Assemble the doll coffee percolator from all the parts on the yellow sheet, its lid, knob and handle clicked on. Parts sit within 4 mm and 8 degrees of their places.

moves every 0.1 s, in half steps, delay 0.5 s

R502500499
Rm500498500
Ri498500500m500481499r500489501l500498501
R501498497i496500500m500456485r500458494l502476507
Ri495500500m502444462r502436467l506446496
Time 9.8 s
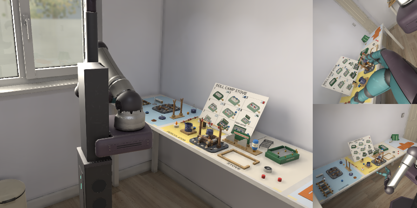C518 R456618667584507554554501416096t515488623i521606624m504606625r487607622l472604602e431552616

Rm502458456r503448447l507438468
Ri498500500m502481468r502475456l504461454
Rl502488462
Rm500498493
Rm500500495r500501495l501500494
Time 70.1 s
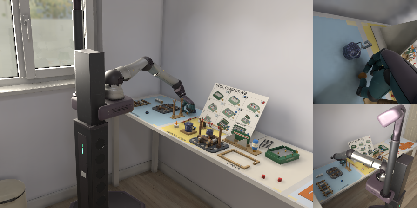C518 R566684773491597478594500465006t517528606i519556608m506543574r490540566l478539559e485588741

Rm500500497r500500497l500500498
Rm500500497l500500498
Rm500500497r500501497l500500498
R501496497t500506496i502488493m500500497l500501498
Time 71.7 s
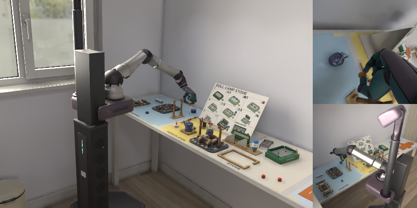C518 R567661772492597478594500465005t518531608i518557609m506545563r490543556l478542551e483572738

R496492363498488501500t499510494i503485491m500499500
R490502364500488500500t500512492i504483489
R481510363500488500500t500514491i504482488e487440453
R479514364500488500500t500516490i504480486
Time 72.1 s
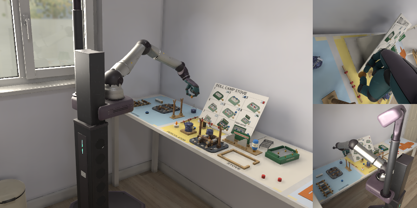C518 R570647758492597477595500468005t518531608i518557609m506546562r490543555l478542550e480556732

R475518365500488500500t501518489i505479485
R474520366500486500500t501519488i505478484
R474522366500486500500
R474522366500488500500t500515490i504481487
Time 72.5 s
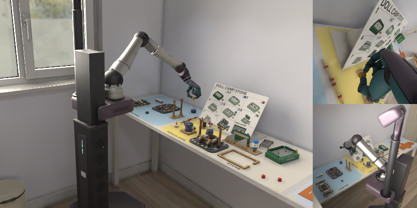C518 R569646736494597477597500475005t518531608i518557609m506545562r490543555l478542550e477545724

R475526370500488500500t500512492i503484489
R476528376500488500500t500513491i504483488
R478532388500490500500t500511493i503484490
R482534402500492500500t500509493i502486491
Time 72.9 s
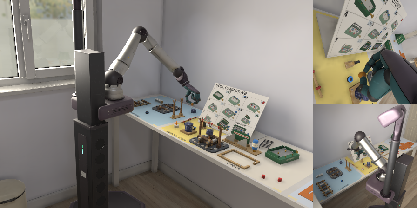C518 R564650714496597476598500483005t517531608i518557610m506545562r490543555l478542550e475538718

R487538421t500508494i503487492
R490538439
R493528462
hold
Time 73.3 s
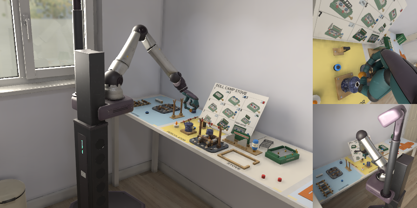C518 R560654694498597476599500489005t517531608i518557610m506545562r490543555l478542550e477537716

hold
hold
hold
hold
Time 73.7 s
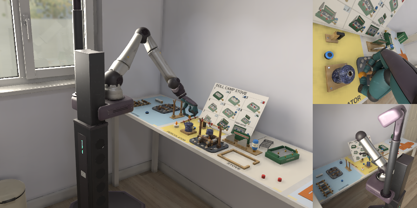C518 R558660683498597476600500491005t517531608i518557610m506545562r490543555l478542550e481541718

hold
R502504510
R505510522501500502500
R505514528
R504516526
R503516518
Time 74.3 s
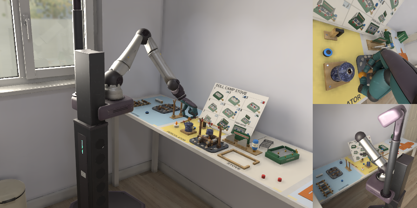C518 R558661683498597476600500491005t517531608i518557610m506545562r490543555l478542550e481542719

R501514508
R501514502
R499514498
R499514498
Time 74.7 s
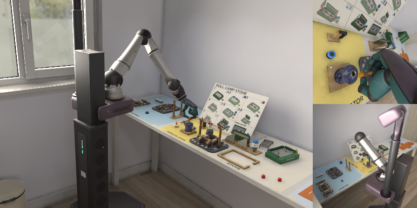C518 R559663686497597476600501491005t517531608i518557610m506545562r490543555l478542550e482543720

R499512498
hold
R499504498
Rt500509494i503486491
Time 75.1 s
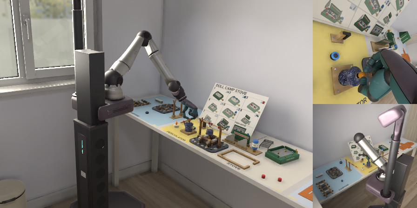C518 R559665688497597476600501491005t517531608i518557610m506545562r490543555l478542550e483546722

Rt500511493i504484490
Rt500513492i504482488
Rt500515490i504481486
R499504498t502522485i506475480m500500501r500500501l501500501
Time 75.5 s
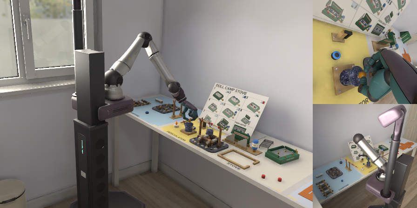C518 R559667688497597476600501491005t517531608i518557610m506545562r490543555l478542550e483547723

R499510498t503527481i507472475
R499514498t503527480
R499520498
R499524498r500500499
R499528498t505527481i507471477
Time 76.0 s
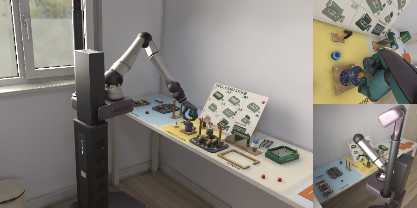C518 R559667688497597476600501491005t517531608i518557610m506545562r490543555l478542550e483547723

R499530498
hold
hold
hold
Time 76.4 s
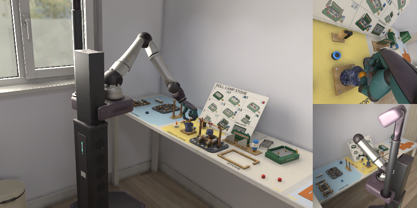C518 R559667688498597476600500491004t516533607i518559609m506545563r490543556l478542551e483548723

R502510499t504520488i505476485
R502498499t501507497i502490497
R502494499t500499500i500501500
R502494499t500497501i500503500
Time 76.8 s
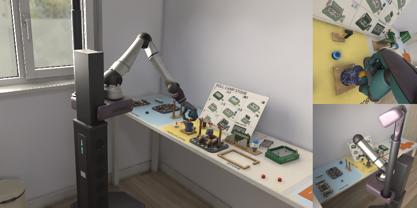C518 R559668688498597477600500491004t516533606i518560608m506545563r490543556l478542551e483549724

R507484501500494500500t500495500i499506500
R515474505500488500500t500492500i498509499m500499505r500498504l501498502
R531472511502476499500i499506499m500498507r500499503l501497503
R546478518502466499500t501498499m500498508r500498507l500498505
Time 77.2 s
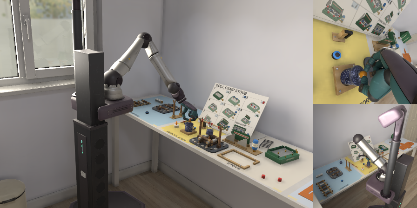C518 R559667688497597477600501491004t516533607i519559609m506545563r490543556l478542551e483548723

R557488524503458501500t501501500m500500506r500500504
R563494526503456501500m500501504r500499503
R563498526503454501500r500500502l500500502
R561500527502454499500r500500502e558498429
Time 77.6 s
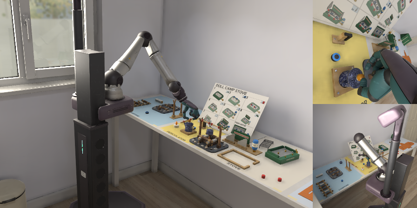C518 R562664689499597476600501497015t516525607i517567608m506544567r490542558l479540553e484545720

R561502529502454499500m500500501r500500502l501500502e559502422
R561504529504454498500r500500502l501500502e563506410
R563506526504454500500e567510395
R562506525504456498500r500499501e563520401
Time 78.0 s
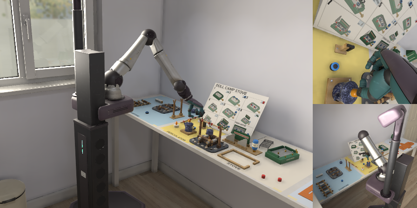C518 R572663693503597477598501521015t517526607i517568608m506544573r490541563l478539557e492542708

R558510522504462498500e552530438
R550516521502470499500
R534514514
hold
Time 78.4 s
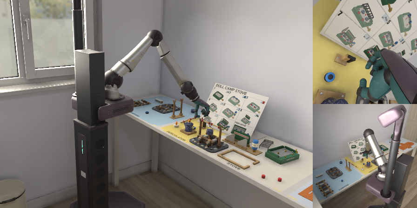C518 R582664698509598480589501545014t517526607i517568608m506544574r490541565l479539559e502542694

hold
hold
hold
hold
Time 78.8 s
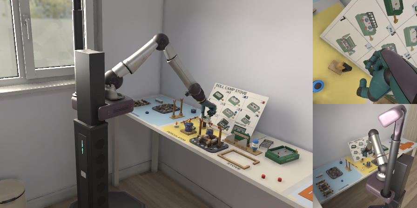C518 R591666701512598483579500561014t517526607i517568608m506544574r490540566l479539559e509547687

hold
hold
R496498502
hold
hold
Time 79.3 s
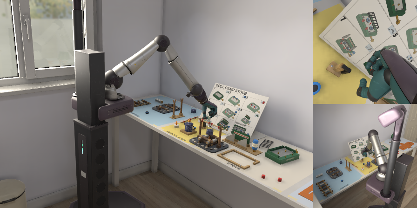C518 R592667701513598483579500562014t517526607i517568608m506544574r490540566l479539559e509548687

R489512509t500503499i500498499
R480526519t501511496i502490496m500500498r500501498l500500498
R476540525t501505499i501496499m500500499r500501500l500500499
R479544522t501511496i502489496m500500498r500500498l500500498
R484542515t500495502i499504503m500500502r500500501l500500502
R491534506
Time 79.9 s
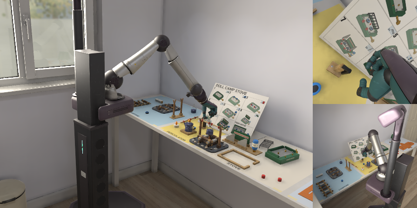C518 R592667702513598483579500562014t517527607i517568607m506544574r490540566l479539559e509548687

R496522502m500500502
Rr500500501
hold
hold
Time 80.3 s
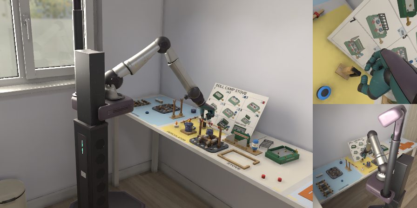C518 R588674706513598483579500562000t518536604i519559605m506543573r490540564l479539558e511551690

hold
Rt500505500i501495500
hold
Ri501494500
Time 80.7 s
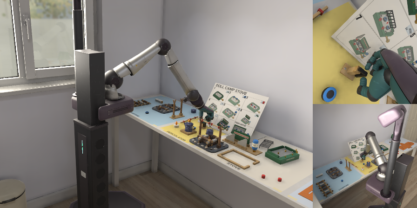C518 R588677706513598483579500562011t518529606i518565608m506543575r490540566l478539560e511553693

Ri500495500
Rt500501500i500495500
Rt500497500i500494500
Rt500499499i500498498m500500499l500500499
Rt500503498i501497497m500500497r500500498l500500498
Rt500506497i501496496r500500497l501500497
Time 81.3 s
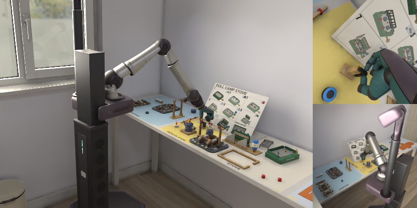C518 R588677706513598483579500562003t518533606i519560608m506543574r490540566l479539560e511554693

Rm500500497
Rt500506498i501494497m500500497r500500497l501501497
Rt500505498m500500497r500500497
Rm500500497l501500498
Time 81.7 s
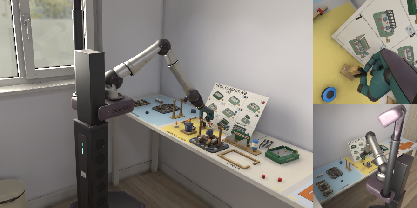C518 R588677706513598483579500562003t518532606i518556608m506543574r490540566l478539560e511553693

Rm500500497r500500497l500500498
hold
Rm500500497r500500497l500500498
hold
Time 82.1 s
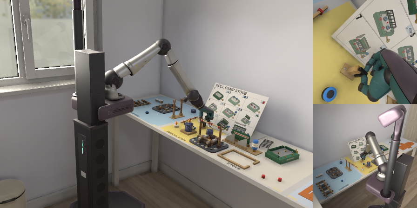C518 R588677706513598483579500562001t518534606i518557608m506544570r490540562l479540556e511554693

R498490501m500500497r499501498l500501498
R498480501
R497468499
R497460497m500501499r500501499l500501499
R493456488
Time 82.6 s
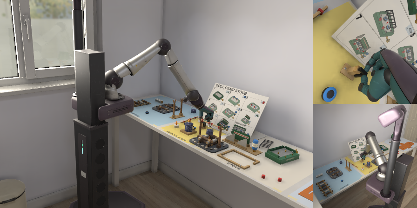C518 R588677706513598483579500562001t518534606i518557608m506544566r491540559l479540553e511554693

R489456472499496498500
R476460447498490496500r500502499
R464464426497484493500
R452474409496480491500
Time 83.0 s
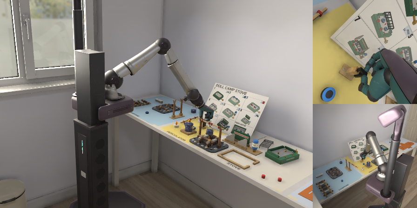C518 R588674706513598483579500562001t518534606i518557608m507544563r490541557l478541552e510550690

R446484403495478489500
R443496409495478489500
R445506419495480489500
R450514436
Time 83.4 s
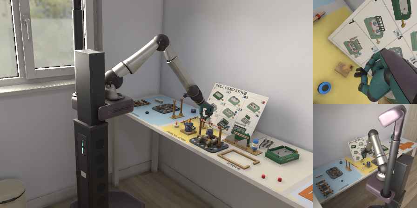C518 R586667701514598483577500564002t518534606i518557608m506545563r490543556l478542551e507544686

R457518453497492497500
R471514471
hold
R493502494500500500500
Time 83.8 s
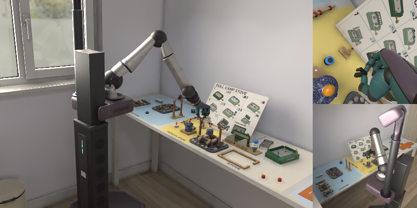C518 R578665686522596483568497573002t518534606i518557608m506545563r490543556l478542551e504540683

hold
hold
hold
R494506502
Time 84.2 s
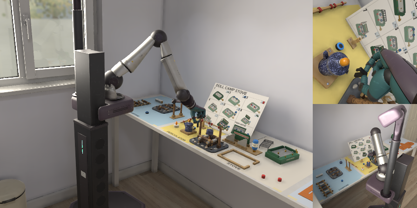C518 R572667679525595483565497576002t518534606i518557608m506545563r490543556l478542551e505541682

R489512505501498502500
R488516507
R490516506503498501500
R493514505
R496514502
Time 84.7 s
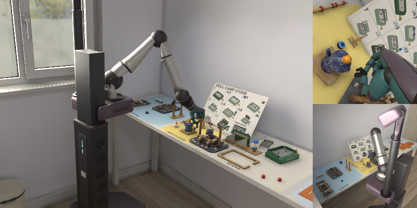C518 R571668679525595483565497576002t518534606i518557608m506545563r490543556l478542551e505541682

R497516499
R497516499
R497516499
R498514501
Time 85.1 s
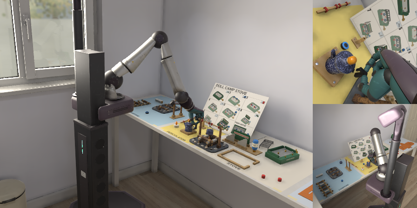C518 R570670680525596484564497577002t518534606i518557608m506545563r490543556l478542551e506543682

R498512501
R500508500
R499504498
R497502499
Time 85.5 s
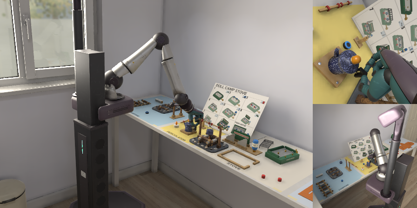C518 R569673680525596484564496577002t518534606i518557608m506545563r490543556l478542551e508545683

hold
R497500499
hold
hold
